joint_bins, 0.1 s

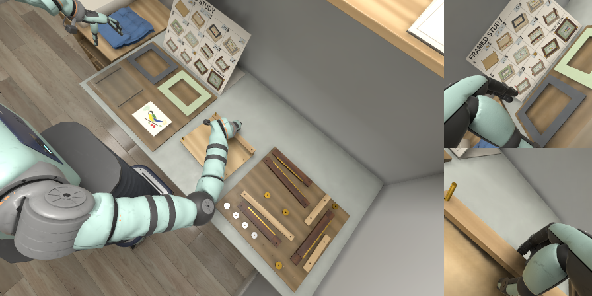R joints 39 41 -47 76 44 -63 67, 568 -266 33, -1 -2 -100, 99 -10 -1, 20, tips 13 17 104, 13 62 105, 5 37 62. L joints 64 88 -71 125 73 -59 73, 447 285 246, 0 -1 -100, -99 17 0, 81, tips 13 10 103, 18 -89 104, 3 -89 105. Torso joints 333. Base. Camera 200 -437 871, 32 17 -93, 66 -75 8

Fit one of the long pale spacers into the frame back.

128 130 130 133 131 123 129 62 128 128 128 128 128 128 128 128 128 128 128 128 128 128 128 128 255 128 128 128 128 128 128 128 128 128 128 128 128 128
